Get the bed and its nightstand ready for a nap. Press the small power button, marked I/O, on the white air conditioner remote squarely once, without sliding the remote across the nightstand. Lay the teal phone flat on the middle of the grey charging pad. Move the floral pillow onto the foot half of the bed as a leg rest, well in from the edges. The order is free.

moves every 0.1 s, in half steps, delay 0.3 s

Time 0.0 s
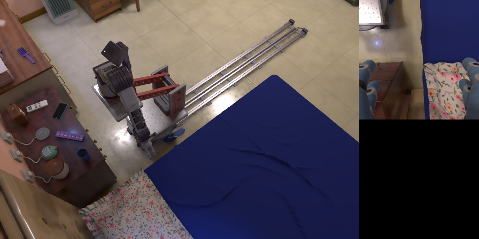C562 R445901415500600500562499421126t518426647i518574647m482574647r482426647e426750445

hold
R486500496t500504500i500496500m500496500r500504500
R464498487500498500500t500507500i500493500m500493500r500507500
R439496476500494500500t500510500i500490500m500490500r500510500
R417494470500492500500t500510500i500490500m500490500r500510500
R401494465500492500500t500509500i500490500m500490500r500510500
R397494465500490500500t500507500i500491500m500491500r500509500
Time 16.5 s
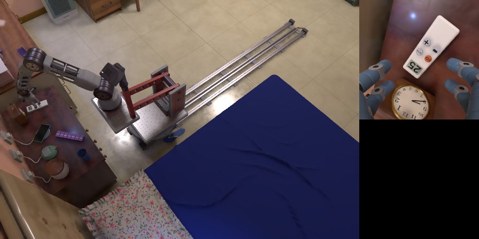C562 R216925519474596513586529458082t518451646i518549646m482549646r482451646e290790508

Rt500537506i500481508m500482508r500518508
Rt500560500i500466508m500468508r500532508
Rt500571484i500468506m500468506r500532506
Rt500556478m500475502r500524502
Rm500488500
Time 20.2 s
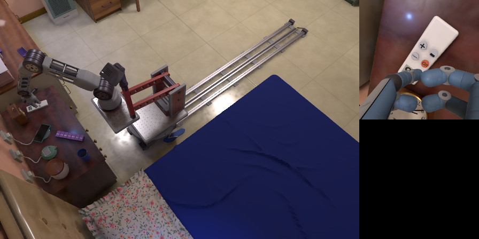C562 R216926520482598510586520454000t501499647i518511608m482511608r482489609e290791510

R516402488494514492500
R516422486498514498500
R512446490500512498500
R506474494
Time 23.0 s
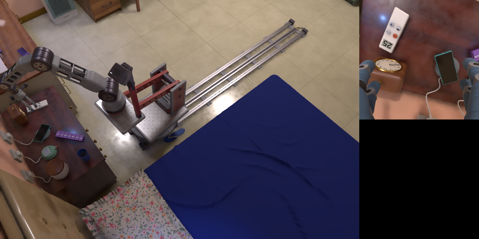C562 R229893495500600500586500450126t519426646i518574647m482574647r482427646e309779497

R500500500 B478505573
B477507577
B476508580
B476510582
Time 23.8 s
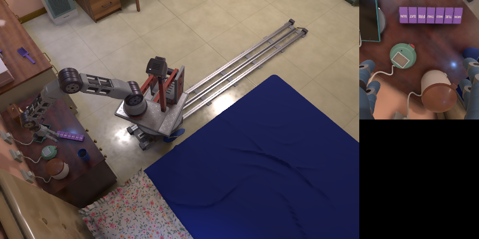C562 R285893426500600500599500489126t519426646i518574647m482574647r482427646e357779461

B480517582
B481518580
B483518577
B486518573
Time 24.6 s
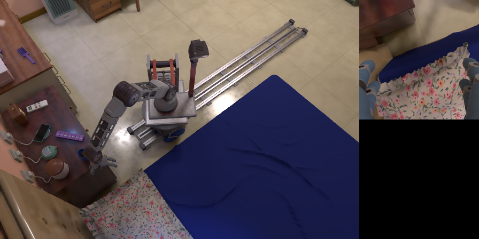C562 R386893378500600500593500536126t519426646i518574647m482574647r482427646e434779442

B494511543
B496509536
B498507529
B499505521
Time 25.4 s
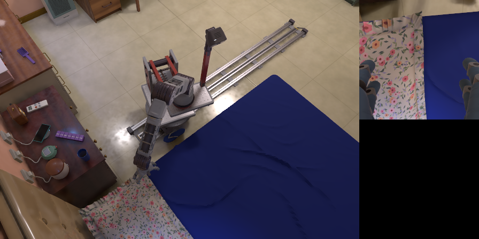C562 R450893370500600500581500559126t519426646i518574647m482574647r482427646e479779444

R520504487490500514500t500505500i500496500m500496500r500505500
R531506479483500522500t500506500i500495500m500495500
R535508473479500527500i500495500m500495500r500505500
R541510469479500529500t500504500i500496500m500496500r500503500
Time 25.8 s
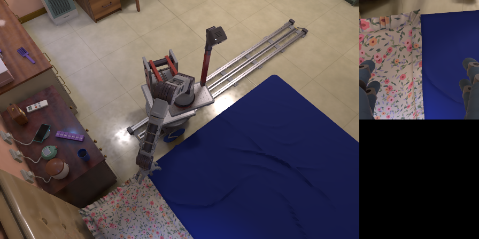C562 R452894369497600498580504559126t519426647i518573647m482573647r482427647e483778445

R543510469477500531500t500502501i500495501m500495501r500505501
R541510469477498531500t500509502i500485503m500485503r500516503
R539510469477498531500t499500500i500499500m500500499r500500499
R537512469475500529500t500503501i500494501m500494501r500506501
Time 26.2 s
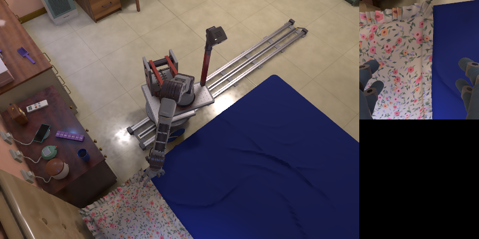C562 R460895363478596484577528557118t519433647i518567647m482567647r482433647e492775445

R537514469475500529500t500496499i500507498m500507498r500492498
R535514471475500531500t500498499
R535514471475500531500
R533516471475498531500
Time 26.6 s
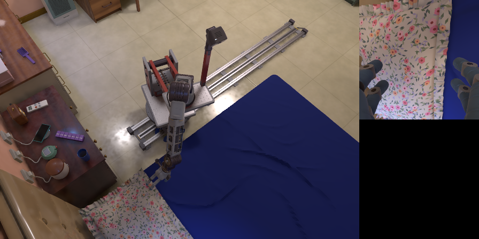C562 R467897357460587470569550552109t518436648i518561648m482561648r482439648e500776443

R531518471475498531500
R529520473475500529500
R531522473475500529500
R539538461477498527500
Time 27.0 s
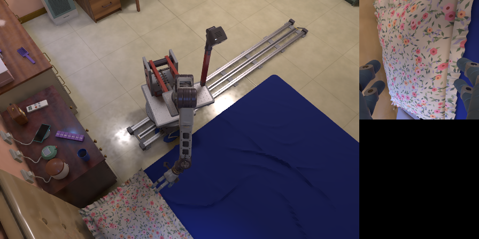C562 R474901351441567455553574541116t518434647i518566647m482565647r482435647e511784435

R549558449479498527500
R547578445479500525500
R539590449479500525500
R529596453479498525500
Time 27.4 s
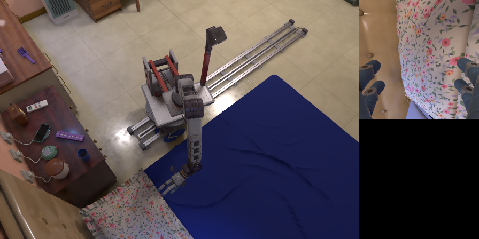C562 R480905344431548446538588529116t518434647i518566647m482566647r482434647e518794428

R525600457481498526500
R517600462483500522500
R509596470486500518500
R501576480492498510500
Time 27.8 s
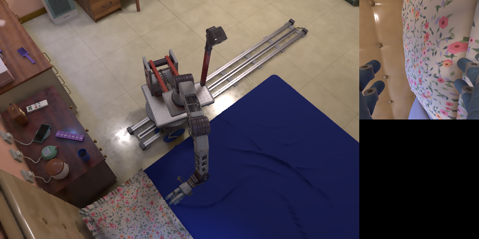C562 R488923333424526441521597516116t518434647i518566647m482566647r482434647e528823415

R496554488
R494526494
hold
hold
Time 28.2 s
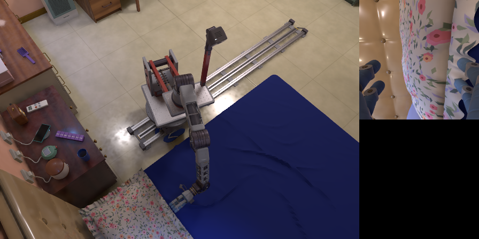C562 R490942327421510439508599506116t518434647i518566647m482566647r482434647e530853411

hold
hold
hold
R502500500
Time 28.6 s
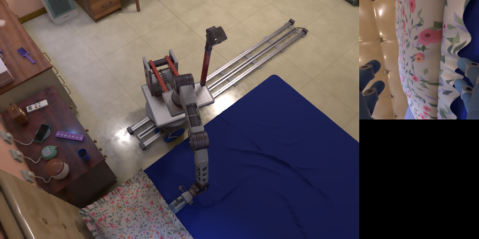C562 R490945326422510439508599506116t518434647i518566647m482566647r482434647e530856411

hold
R502500500
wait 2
R484506488
R465510473
R443512456
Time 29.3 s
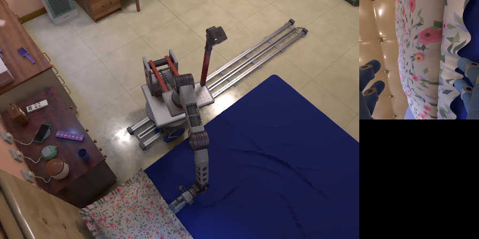C562 R490945326422510439508599506116t518434647i518566647m482566647r482434647e530856411

R433508448
R429506446
R433500448
R445500457
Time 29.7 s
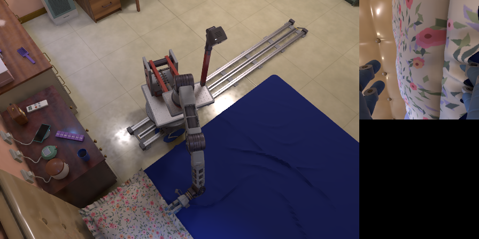C562 R482947319422510439508599506116t518434647i518566647m482566647r482434647e525861410

R457500467500500502500
R463498471
R467500475i500497501
R480498483m500498501
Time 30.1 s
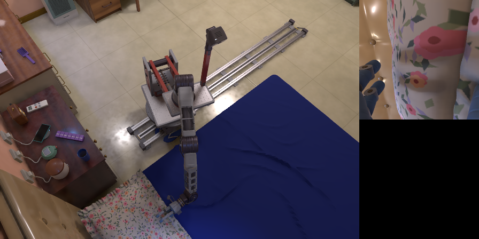C562 R469948310422511439509599507118t518434647i518568646m482567646r482434647e515868410

hold
Ri500496501m500497501
Rt500502500m500496501r500502500
Rt500505500i500493501m500494501r500505500
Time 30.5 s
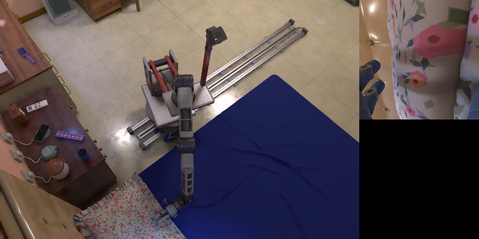C562 R464948306422511439508599507118t518434647i518568646m482567646r482434647e511874410

R498498498m500494500r500505500
Rm500494500r500505500
Rt500502500i500494500m500494500r500505500
Ri500494500m500493500r500505500
Rt500502500i500494501m500493501r500505500
Rt500502500i500493501m500493501r500505500
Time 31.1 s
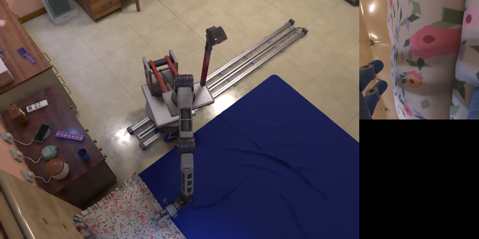C562 R464948306422511439508599507109t518439647i518564646m482564646r482439647e511874410

Rt500503500i500493501m500493501r500505500
Rt500503500r500505500
Rt500503500i500494500m500494500r500505500
Rt500503500i500494500m500494500r500505500
